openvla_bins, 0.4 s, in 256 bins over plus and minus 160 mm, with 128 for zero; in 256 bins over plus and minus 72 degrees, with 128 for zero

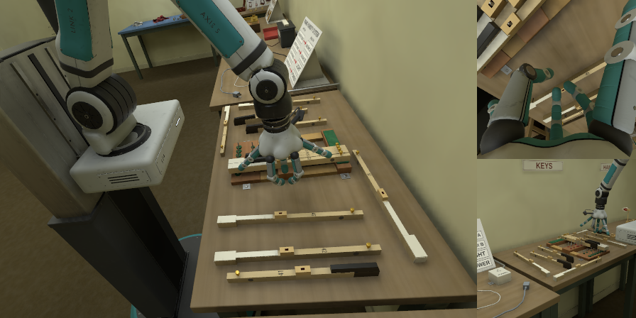R 120 40 634, 24 75 61, -5 64 -77, 26, tips 0 -21 147, 113 -37 129, 12 17 146, -12 17 146, -113 -37 129. Base. Camera 537, -17 -77 -61

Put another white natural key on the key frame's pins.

118 172 106 129 126 134 43 128 128 128 128 128 128 128 128 128 128 128 128 128 128 128 128 128 128
